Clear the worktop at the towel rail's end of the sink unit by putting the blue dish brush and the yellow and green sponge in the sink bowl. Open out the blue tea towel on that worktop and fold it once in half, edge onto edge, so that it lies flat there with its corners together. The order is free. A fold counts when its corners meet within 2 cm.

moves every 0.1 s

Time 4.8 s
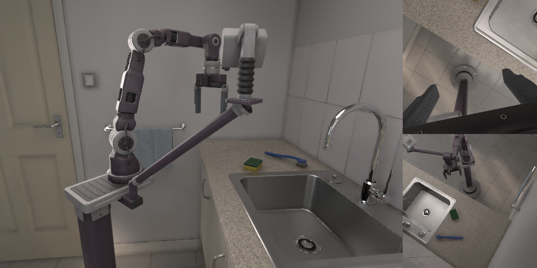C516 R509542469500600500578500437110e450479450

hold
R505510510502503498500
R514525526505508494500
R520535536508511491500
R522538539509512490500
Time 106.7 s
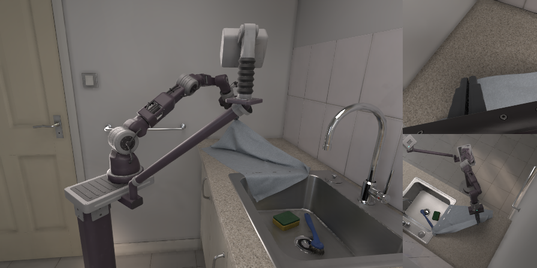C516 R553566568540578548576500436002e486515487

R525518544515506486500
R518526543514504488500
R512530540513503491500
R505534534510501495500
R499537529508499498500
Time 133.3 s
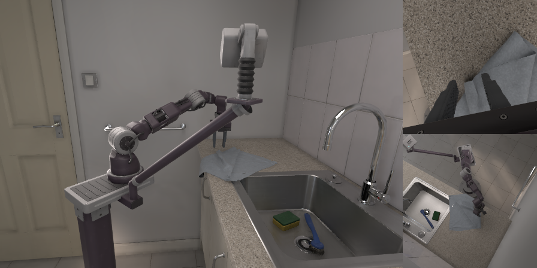C516 R527604554499599516600500508042e493531491

R502513500501488500500
R501517500501493500500
R500519500500498500503
R500513500
hold
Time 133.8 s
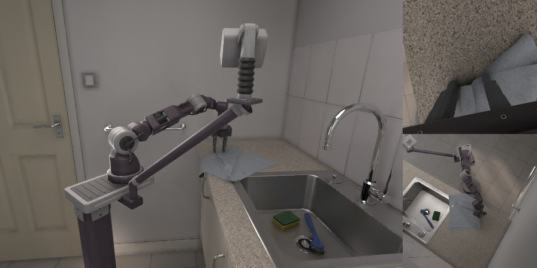C516 R527612554497599517599500516042e495535491

hold
R500500500500500500503
hold
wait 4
R500500500500500500460
R500500500500500500460
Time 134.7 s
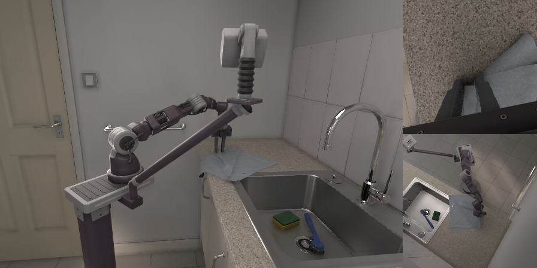C516 R527612554497599517599500516013e495535491

R500500500500500500490
R500500500500500500495
hold
hold
hold
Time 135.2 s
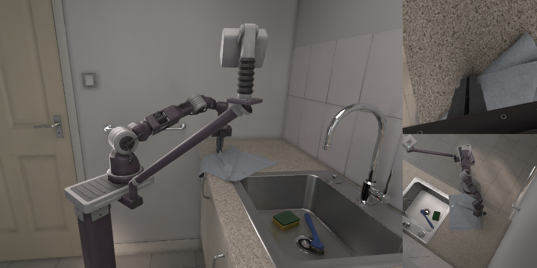C516 R527612554497599517599500516003e495535491

hold
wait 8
R499493500
R496482499
R493474499
R492471499
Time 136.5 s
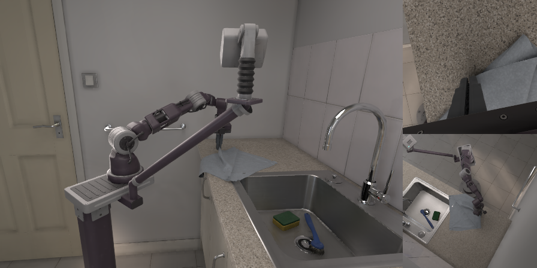C516 R526606554497599517599500516003e494531490

R494477500
R497488500
hold
hold
hold
R512490498504507500500
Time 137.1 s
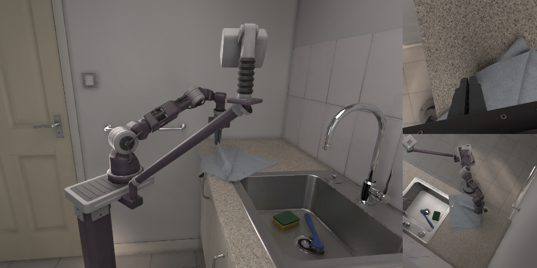C516 R524600554497599517599500516003e492528489

R524480496507514500500
R530475495508518500500
R531477494508519499500
R532481493508518499500
R535484491508518498500
